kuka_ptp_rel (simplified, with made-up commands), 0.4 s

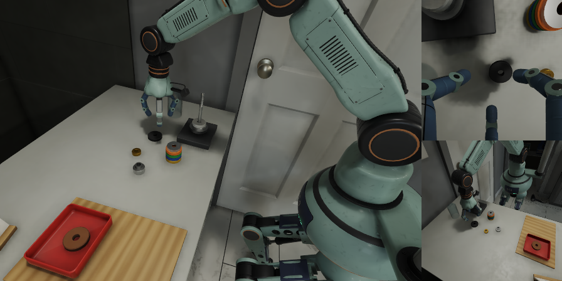R joints 12 37 78 3 54 -67, 555 -123 85, 0 0 -100, 59 80 0, 66, tips 0 -41 146, 36 21 147, -36 20 146. Torso joints 159. Base. Camera 282 487 521, 11 -78 -62, -96 -23 13

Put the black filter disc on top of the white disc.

PTP_REL {A1 -0.19, A2 3.39, A3 0.08, A4 0.10, A5 -3.47, A6 -0.02}
GRIP(66.3)
